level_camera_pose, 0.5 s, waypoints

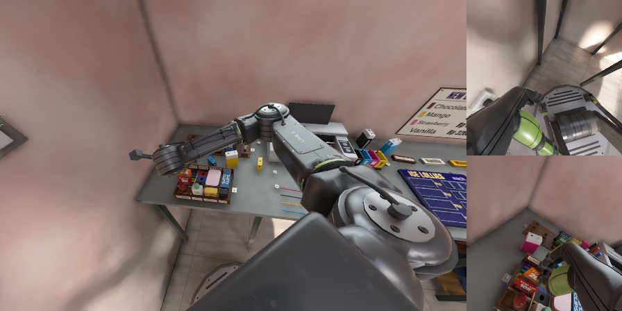R -191 484 372, -13 99 7, 11 -6 99, 0, tips 15 39 123, 24 52 125, 6 51 124, -10 42 56, -22 42 51. L -205 787 -105, 67 74 -4, 53 -52 -67, 96, tips 15 12 123, 21 -106 124, 4 -106 125, -13 -107 122, -28 -104 102. Base. Head -33 48. Camera 1418, 0 74 67, 100 0 0
R452621343487599507511494599000t500500500i500500500m500500500r500500500l500500500 L449697224567574496553448433096t500500500i500500500m500500500r500500500l500500500 B500500500 E500500

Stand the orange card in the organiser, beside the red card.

R453625343487599507508494599000t501508498i499497499m500495498r500500501l501499501
